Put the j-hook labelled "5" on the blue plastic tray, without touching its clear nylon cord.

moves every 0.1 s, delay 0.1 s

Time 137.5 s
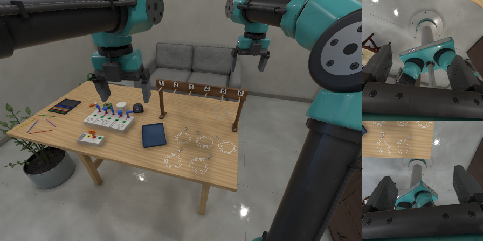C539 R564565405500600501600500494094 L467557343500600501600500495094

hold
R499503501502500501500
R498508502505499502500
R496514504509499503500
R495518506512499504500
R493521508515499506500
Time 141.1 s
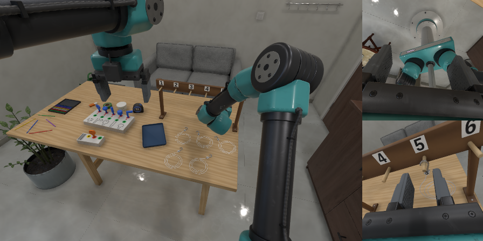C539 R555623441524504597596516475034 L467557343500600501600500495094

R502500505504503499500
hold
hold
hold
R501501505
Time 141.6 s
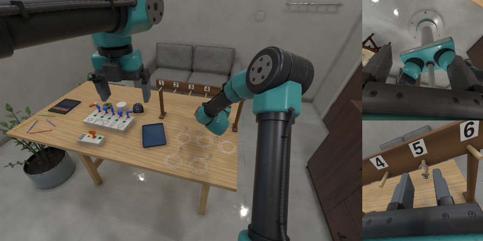C539 R556623442527500596595516473034 L467557343500600501600500495094

R503503510500501500500
R505503514
R505502516
R504502515
R504501513
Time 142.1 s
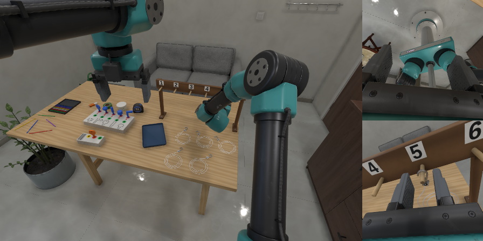C539 R558624450528500596595516472034 L467557343500600501600500495094

R503500509
R501500506
hold
hold
R500500500501500500478
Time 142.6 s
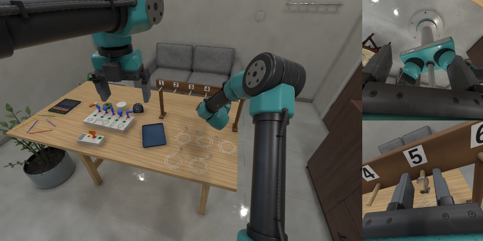C539 R559624452528500596595516472034 L467557343500600501600500495094

hold
hold
hold
hold
hold
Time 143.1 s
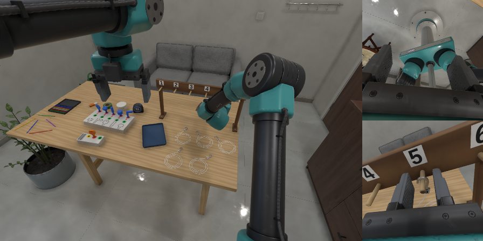C539 R559624452528499596595516473024 L467557343500600501600500495094

hold
hold
hold
R500500500500500500492
hold
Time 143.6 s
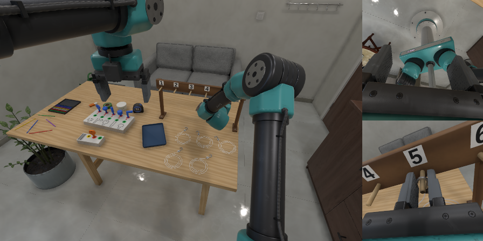C539 R559624452528499596595516473018 L467557343500600501600500495094

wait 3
R500499499
R500498498
R498498494
R497499489
R495499483
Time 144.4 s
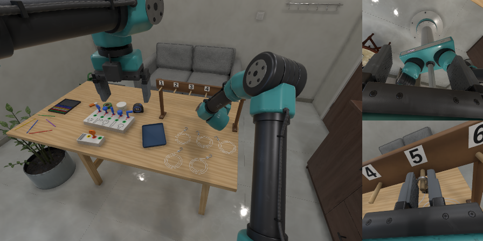C539 R558623449528500596595516473018 L467557343500600501600500495094

R493500480499500500500
R487501481495499500500
R481504485491498500500
R473506491488498501500
R467507496486498501500
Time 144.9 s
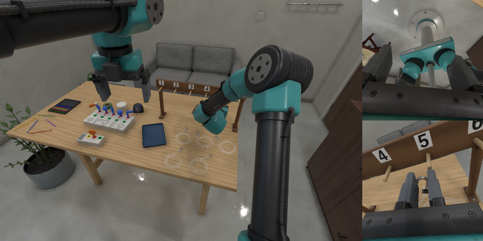C539 R549625441526511596595514473018 L467557343500600501600500495094

R460508499483497501500
R458509501482496501500
R457510502482496502500
R457511503482496502500
R457511504482496502500
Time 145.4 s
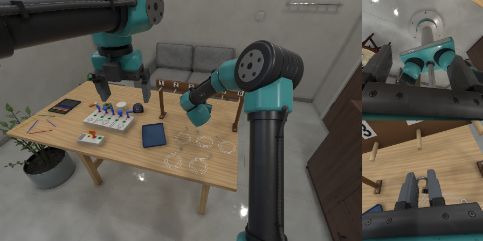C539 R527630441520541589597507475018 L467557343500600501600500495094

R457511504482496502500
R458511505482496501500
R458512505482496501500
R459512506482496502500
R459512506482496502500
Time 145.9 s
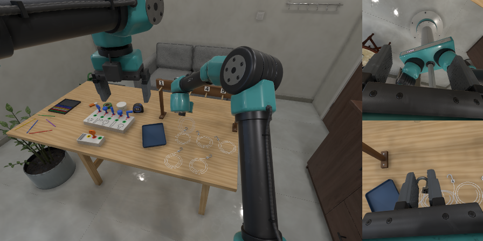C539 R504636444513569572598502480018 L467557343500600501600500495094

R459513506482496502500
R459514506482496502500
R461515507482496502500
R461516507482496502500
R462518507483496501500
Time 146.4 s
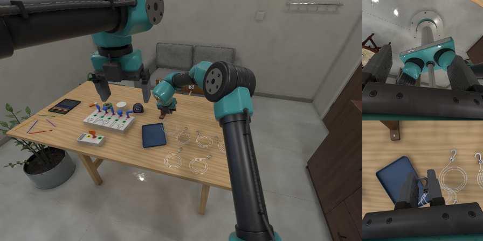C539 R479644448506590543599500487018 L467557343500600501600500495094

R462519507483496501500
R462521508482497502500
R465522507483497502500
R470523507485497501500
R477522506487497501500
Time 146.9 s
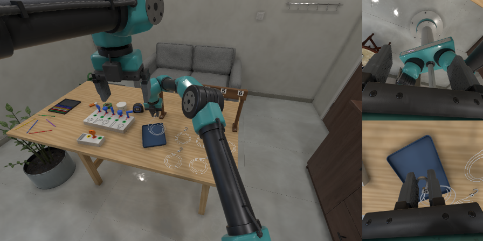C539 R461655452501599513600499494018 L467557343500600501600500495094

R484521505489497501500
R491518504491498501500
R496514503494499500500
R499510502496500500500
hold
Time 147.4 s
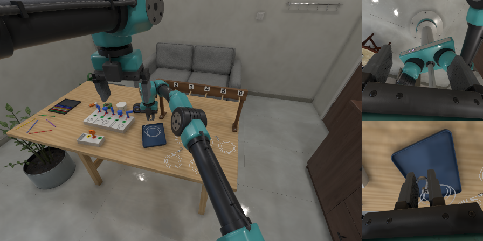C539 R457662454500600501600500497018 L467557343500600501600500495094

hold
R500500500
hold
hold
hold
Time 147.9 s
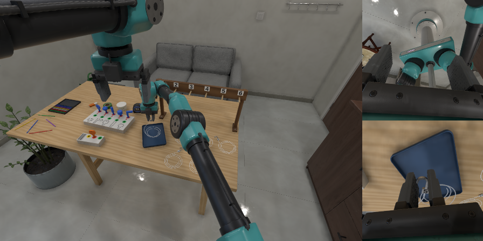C539 R457663454500600500600500496018 L467557343500600501600500495094

hold
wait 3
R500506500500499500500
R501514499500498500500
R501522499500498500500
R501526499500498500500
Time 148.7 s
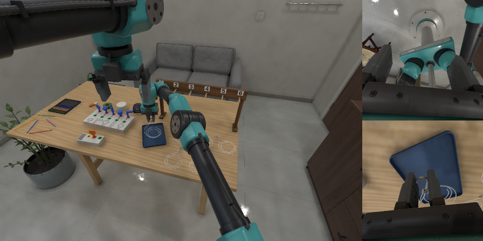C539 R457668454500600500600500498018 L467557343500600501600500495094

R500528499
R500524500
R500519500
R500514500
R500508500
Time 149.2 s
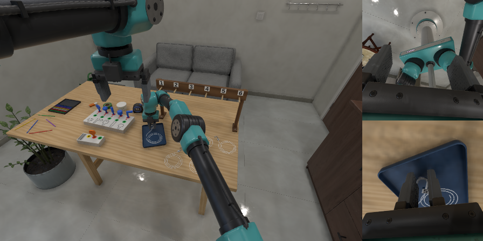C539 R457679453500600500600500500018 L467557343500600501600500495094

R500505500
hold
hold
hold
R500500500500500500511
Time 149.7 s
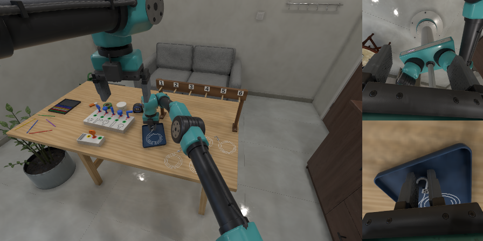C539 R457681453500600500600500500018 L467557343500600501600500495094

hold
hold
hold
R500497500
R500491501
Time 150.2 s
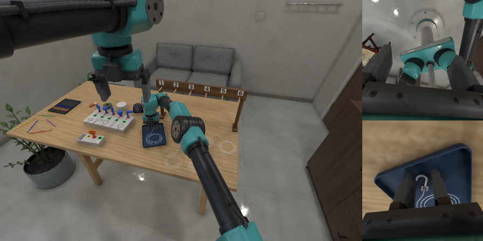C539 R457681453500600500600500500029 L467557343500600501600500495094

R500481499
R499471497
R498462492500500500513
R496459486
R495461483500500500517
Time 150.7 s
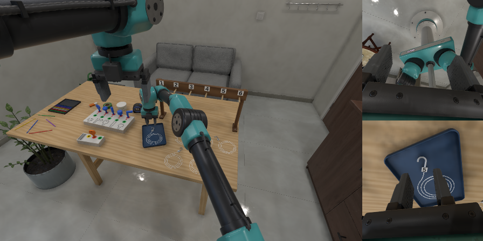C539 R456664450500600500600500500042 L467557343500600501600500495094

R495470482
R496481486
R498492494
R500499499
hold
